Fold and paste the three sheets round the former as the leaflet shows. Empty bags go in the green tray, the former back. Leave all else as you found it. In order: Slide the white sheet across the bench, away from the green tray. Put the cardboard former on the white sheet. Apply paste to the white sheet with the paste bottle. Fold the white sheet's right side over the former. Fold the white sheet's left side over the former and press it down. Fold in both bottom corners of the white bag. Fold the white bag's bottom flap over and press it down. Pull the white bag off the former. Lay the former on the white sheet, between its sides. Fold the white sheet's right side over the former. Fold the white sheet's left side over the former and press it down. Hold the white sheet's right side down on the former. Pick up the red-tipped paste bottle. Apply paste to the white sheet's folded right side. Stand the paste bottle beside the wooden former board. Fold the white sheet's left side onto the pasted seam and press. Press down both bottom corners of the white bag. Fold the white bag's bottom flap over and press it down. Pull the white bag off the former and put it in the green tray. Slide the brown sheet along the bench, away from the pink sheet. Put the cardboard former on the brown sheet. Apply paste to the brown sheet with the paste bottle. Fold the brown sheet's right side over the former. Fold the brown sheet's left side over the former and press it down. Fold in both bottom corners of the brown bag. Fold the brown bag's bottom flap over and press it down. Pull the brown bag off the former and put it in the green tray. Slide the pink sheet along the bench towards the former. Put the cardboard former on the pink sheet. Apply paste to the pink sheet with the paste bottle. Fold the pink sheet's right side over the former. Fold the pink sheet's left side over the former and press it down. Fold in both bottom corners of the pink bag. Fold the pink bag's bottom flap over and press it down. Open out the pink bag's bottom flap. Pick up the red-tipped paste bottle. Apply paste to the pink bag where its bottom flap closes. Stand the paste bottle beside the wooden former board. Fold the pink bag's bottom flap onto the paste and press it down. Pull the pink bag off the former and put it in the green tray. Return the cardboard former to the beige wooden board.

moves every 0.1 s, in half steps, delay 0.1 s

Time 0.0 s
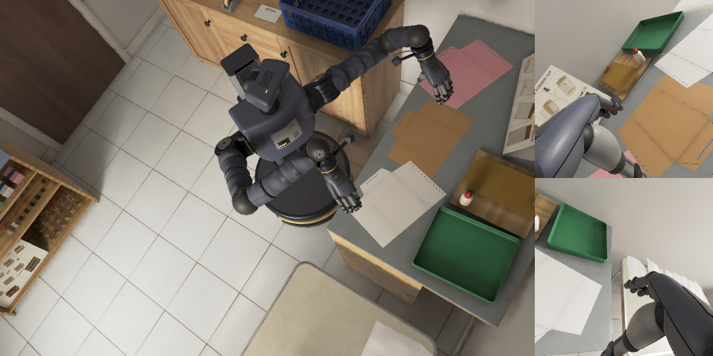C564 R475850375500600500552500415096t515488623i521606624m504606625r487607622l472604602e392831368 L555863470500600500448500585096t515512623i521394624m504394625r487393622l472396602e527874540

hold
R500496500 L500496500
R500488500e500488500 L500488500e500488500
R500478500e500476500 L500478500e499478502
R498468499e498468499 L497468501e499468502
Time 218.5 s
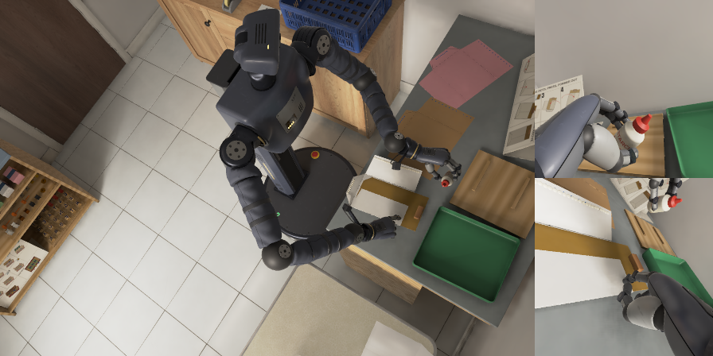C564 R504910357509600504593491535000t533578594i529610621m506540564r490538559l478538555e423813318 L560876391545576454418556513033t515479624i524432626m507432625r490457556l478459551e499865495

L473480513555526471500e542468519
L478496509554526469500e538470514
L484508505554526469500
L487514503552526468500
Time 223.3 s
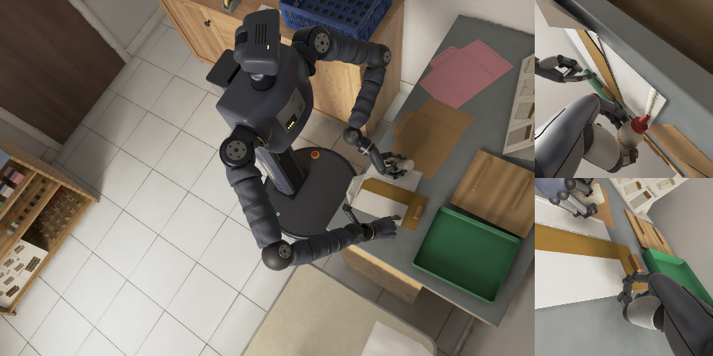C564 R504910357509600504593491535000t533578594i529610622m506540564r490538559l478538555e423813318 L525899415597523496512467594033t515479624i524432626m507431625r490457556l478459551e512853508

Ri498493502 L477502511
L477502511
L478500509
L477502511e495504502
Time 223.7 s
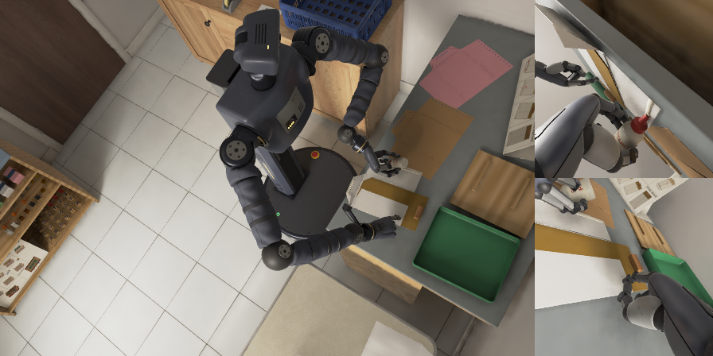C564 R504910357509600504593491535000t533578594i529610621m506540564r490538559l478538555e423813318 L520899418597523496512467594033t515479624i524432626m507431625r490457556l478459551e510854509

L479502512
L479500510
L479500512
L479500510
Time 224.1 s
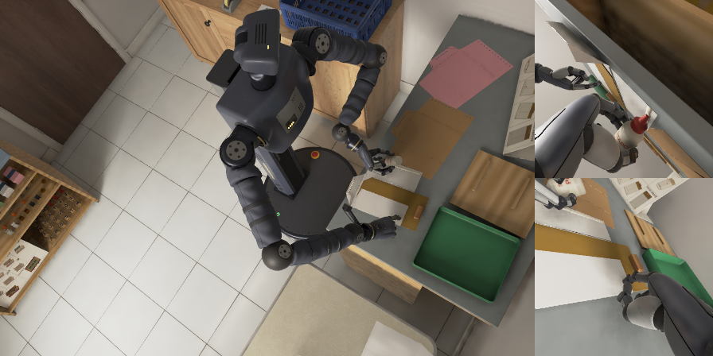C564 R504910357509600504593491535000t533578594i529610621m506540564r490538559l478538555e423813318 L515900420597523496512467594033t515479624i524432626m507431625r490457556l478459551e509855510

L486502506
Ri499493502
hold
hold
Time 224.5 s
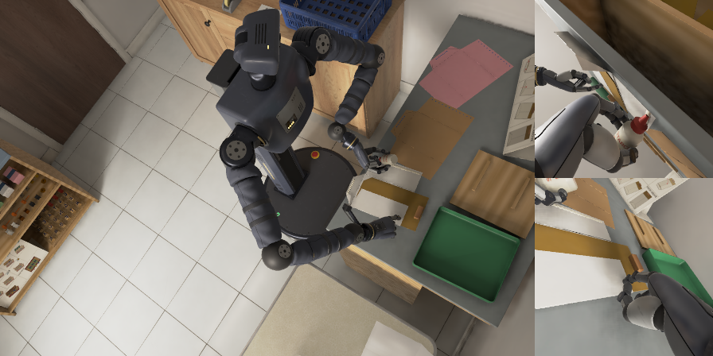C564 R504910357509600504593491535000t533578594i528610621m506540564r490538559l478538555e423813318 L511900422597523496512467594033t515479624i524432626m507431625r490457556l478459551e507856511

L495498502
L488494505
L489486504
L494476499
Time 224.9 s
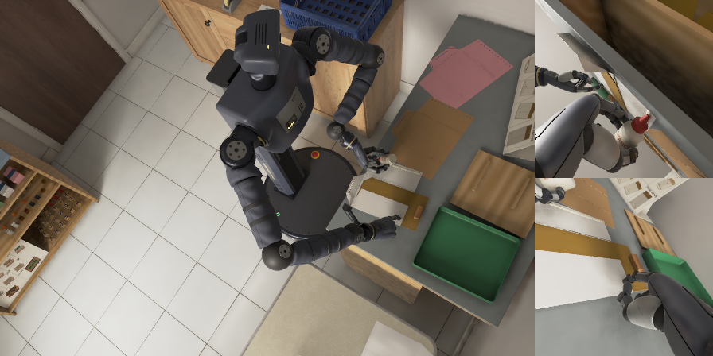C564 R504910357509600504593491535000t533578594i529610621m506540564r490538559l478538555e423813318 L510899423597523496512467594033t515479624i524432626m507431625r490457556l478459551e507856511

L495462493
L495452488e508498488
L487450485e505502480
Ri499494503 L479452479e498510472
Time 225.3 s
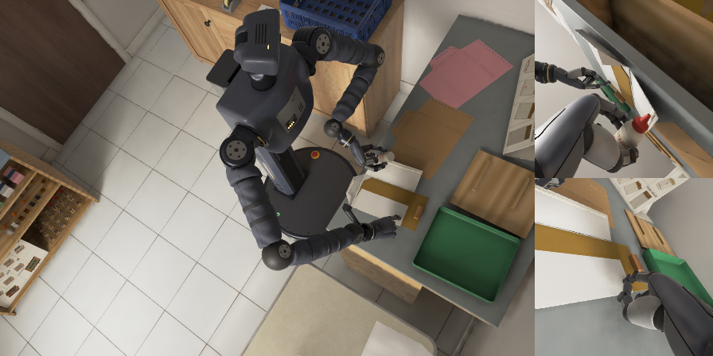C564 R504910357509600504593491535000t533578594i529610621m506540564r490538559l478538555e423813318 L508891422597523496512467594033t516479625i524432626m507431625r490457556l478459551e508856510

L464466469t499487498i500504499m499507498e485524459
L451480460e472534444
Ri499494502 L441492453e463538436
L438500449e455536433
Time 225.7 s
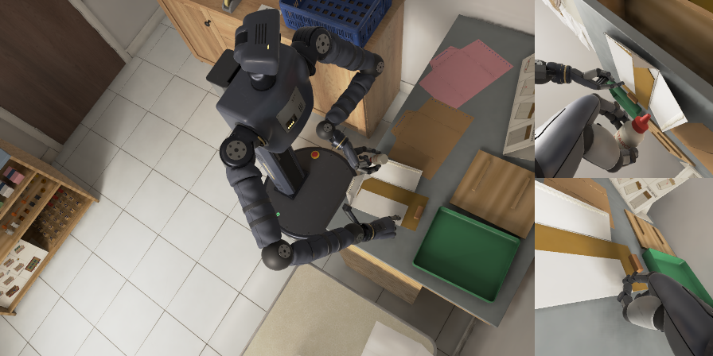C564 R504910357509600504593491535000t533578594i529610622m506540564r490538559l478538555e423813318 L501883415597523496512467594033t515479625i524431626m506431625r490457556l478459551e505860502

L444502456e457530443
L454502466e464522455
L474502480
hold
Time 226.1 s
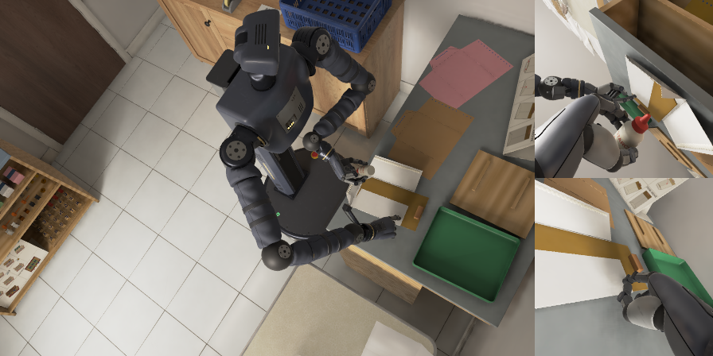C564 R504910357509600504593491535000t533578594i529610622m506540564r490538559l478538555e423813318 L488883406597523496512467594033t515479625i524431626m506431625r490457556l478459551e496867489

Ri499494502
hold
hold
hold
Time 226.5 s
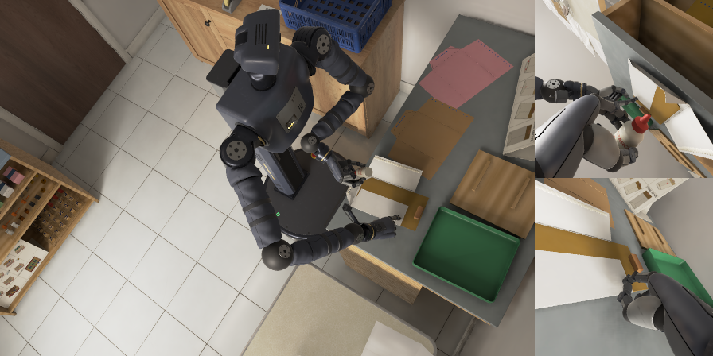C564 R504910357509600504593491535000t533578594i529610622m506540564r490538559l478538555e423813318 L488884405597523496512467594033t515479625i524431626m506431625r490457556l478459551e495868488

Ri499494501 L497514487498500495500
L493530479499500488500
L490540479500500487500
Ri499493502 L490542484499500488500
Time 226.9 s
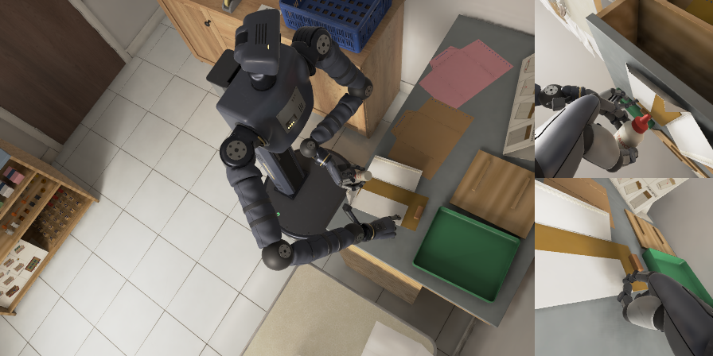C564 R504910357508600504593491535000t533578594i529610621m506540564r490538559l478538555e423813318 L487888402598517496510467594033t515479625i524431626m506431625r490457556l478459551e493868486

Ri499494502 L492540494499500493500
L493534501
Ri499494503 L495528502
L496522500
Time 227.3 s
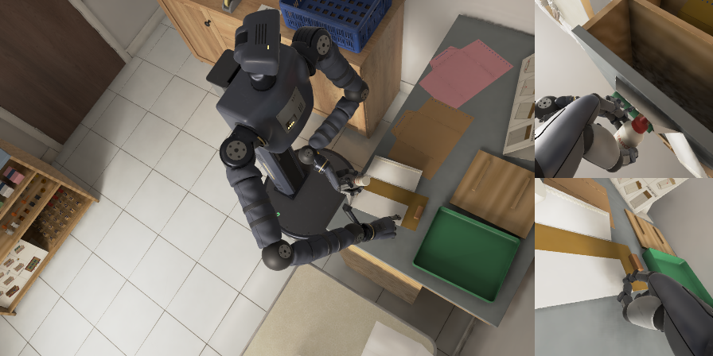C564 R504910357508600503593491535000t533578594i529610621m506540564r490538559l478538555e423813318 L485896401599513496508467594033t515479625i524431626m506431625r490457556l478459551e489870485

Ri498492503 L496516496
L494510490e497500487
L494506486
L492502480
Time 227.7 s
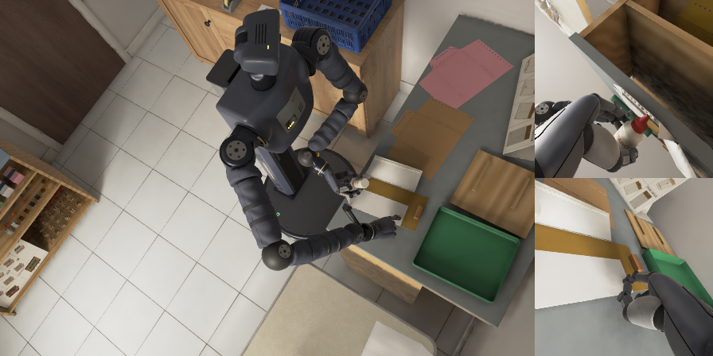C564 R504910357509600504593491535000t533578594i528610621m506540564r490538559l478538555e423813318 L483899400599513496508467594033t515479625i524431626m506431625r490457556l478459551e488870483

L490500479
L490500479t501488497
Ri499493503 L492502480
L490502479
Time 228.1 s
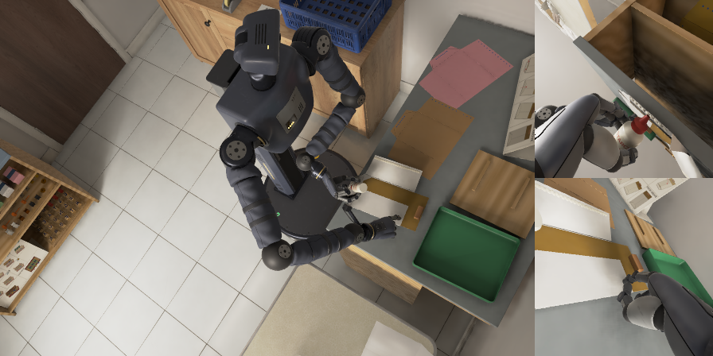C564 R504910357509600504593491535000t533578594i528610621m506540564r490538559l478538555e423813318 L481899395599513496508467594033t514479624i524432625m506431625r490457556l478459551e485871478

L490500479
Ri499493502 L490500479
Ri499494502 L492500480
L492500480
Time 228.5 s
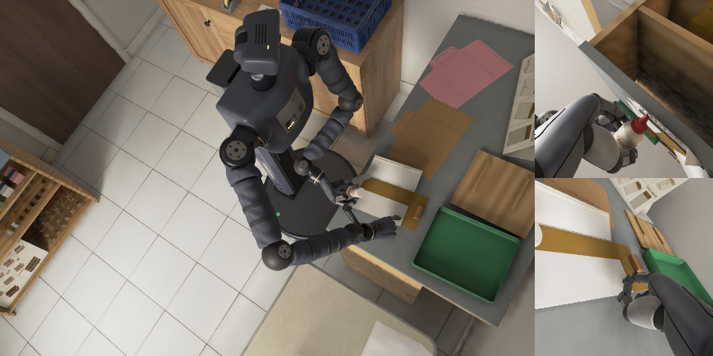C564 R504910357509600504593491535000t533578594i529610622m506540564r490538559l478538555e423813318 L479899391599513496508467594033t514479624i524432625m506431625r490457556l478459551e483871476

L495496484
L496492489
L503480495
L509468500501500503500
